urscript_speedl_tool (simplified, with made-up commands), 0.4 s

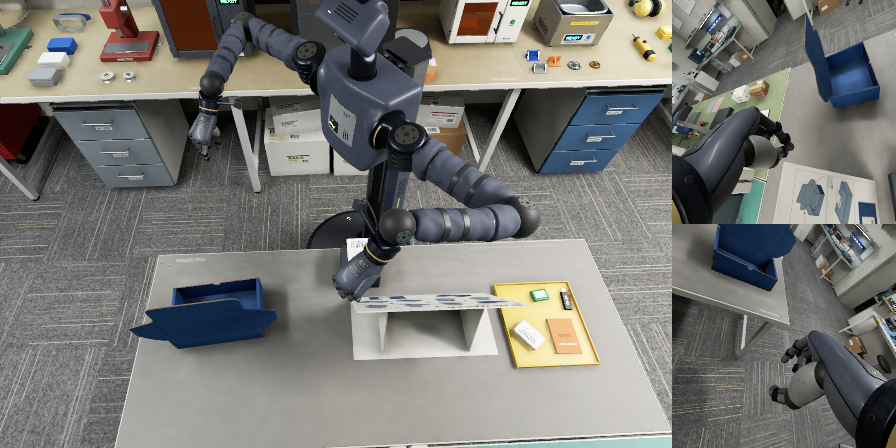R -414 993 954, 0 100 0, -41 0 -91, 25, tips 15 19 124, 15 75 126, 6 44 74, -10 40 66, -21 39 60. L 28 868 398, 0 100 0, 81 0 58, 0, tips 9 -48 122, 22 -48 123, 6 -45 63, -10 -43 56, -22 -42 51. Base. Camera 1186, 0 83 56, 100 0 0

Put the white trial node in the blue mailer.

right: speedl(in_tool([0.000, 0.001, 0.020, 0.00, 0.00, 0.00]), a=5)
right: rq_move(188)
right: set_thumb([0.000, 0.000, 0.000])
right: set_index([0.000, 0.000, 0.000])
right: set_middle([0.000, 0.000, 0.000])
right: set_ring([0.000, 0.000, 0.000])
right: set_little([0.000, 0.000, 0.000])
left: speedl(in_tool([0.000, 0.000, 0.021, 0.00, 0.00, 0.00]), a=5)
left: rq_move(255)
left: set_thumb([0.004, -0.030, -0.011])
left: set_index([0.003, 0.029, -0.014])
left: set_middle([0.000, 0.002, 0.011])
left: set_ring([0.000, 0.003, 0.008])
left: set_little([0.000, 0.004, 0.010])
set_base([0.000, 0.000, 0.000])
